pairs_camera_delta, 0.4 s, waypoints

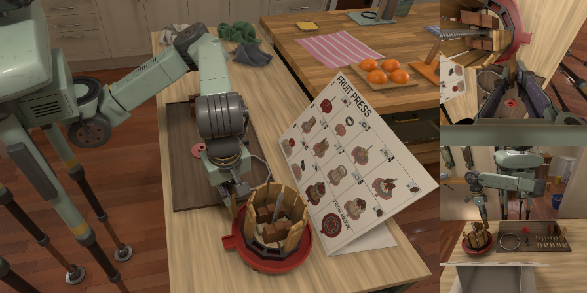R 22 104 640, 9 62 78, -91 36 -18, 11. Base. Camera 702, 0 -70 -71

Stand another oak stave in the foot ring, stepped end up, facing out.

position x=+34 y=+57 z=-61 rotation rx=+0.1 ry=-13.2 rz=-14.4 grip=-11 | base forward=+0 left=+0 turn_left=+0.0
